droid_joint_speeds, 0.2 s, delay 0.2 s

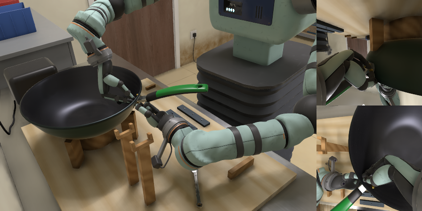R joints 70 40 -56 81 123 -92 128, 507 -33 1018, -42 78 -46, 44 -27 -86, 0, tips 12 35 104, 18 40 105, 3 38 104. L joints 39 22 -34 70 159 -76 151, 498 -22 1008, 35 -77 54, 63 62 47, 4, tips 14 -27 90, 16 -50 90, 6 -37 60. Torso joints 302. Base. Camera 832 484 1397, -52 -65 -56, -75 66 -7

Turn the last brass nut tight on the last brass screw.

[0.00, 0.00, 0.00, -0.01, 0.00, 0.00, 0.00, 1.00, 0.000, 0.000, 0.000, 0.000, 0.000, 0.000, 0.000, 0.000, 0.000, -0.01, 0.00, 0.00, 0.01, 0.00, 0.01, 0.00, 0.99, 0.000, 0.008, 0.000, 0.003, 0.015, -0.004, 0.000, 0.000, 0.000, 0.000, 0.000, 0.000, 0.00]
